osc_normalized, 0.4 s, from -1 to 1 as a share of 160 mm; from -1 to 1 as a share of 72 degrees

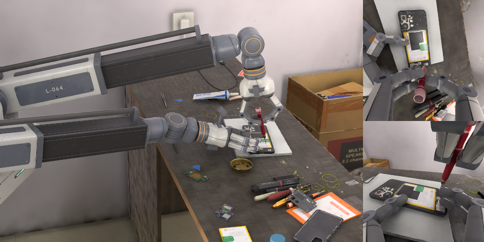R 690 473 28, 83 48 -26, 53 -83 15, 60, tips 0 -39 137, 12 38 139, -12 38 139. L 717 448 99, 18 7 -98, 97 15 19, 0, tips 0 11 129, 12 -6 130, -12 -7 130. Camera 944 -1046 875, -26 85 -46, 95 30 1

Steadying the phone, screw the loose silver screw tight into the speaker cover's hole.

[0.000, 0.000, 0.000, 0.000, 0.000, 0.000, 0.04, 0.000, 0.000, 0.000, 0.000, 0.000, 0.000, 0.000, 0.000, 0.000, -0.004, 0.011, -0.026, 0.000, 0.000, -0.004, 1.00, 0.000, 0.000, 0.000, 0.000, 0.000, 0.000, 0.000, 0.000, 0.000]
